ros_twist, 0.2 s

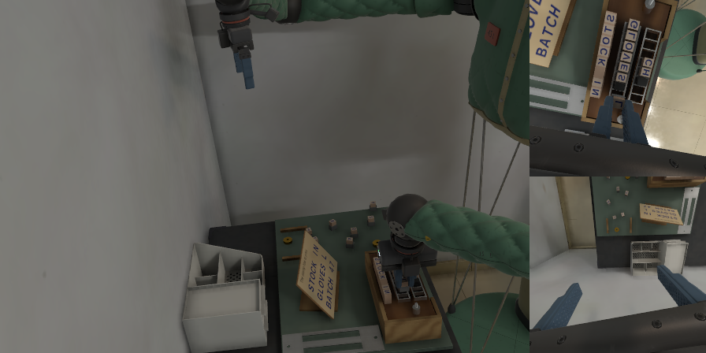R 745 -129 528, 0 0 -100, 0 100 0, 110. L 522 260 139, -5 -21 -98, -98 20 0, 15. Camera 904 1076 961, -12 -85 -51, -97 21 -13

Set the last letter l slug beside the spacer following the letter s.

right_twist: {linear: {x: 0.002, y: -0.002, z: -0.001}, angular: {x: 0.00, y: 0.00, z: 0.00}}
right_gripper: {position: 0.110}
left_twist: {linear: {x: -0.002, y: -0.007, z: 0.001}, angular: {x: 0.00, y: 0.00, z: 0.00}}
left_gripper: {position: 0.010}
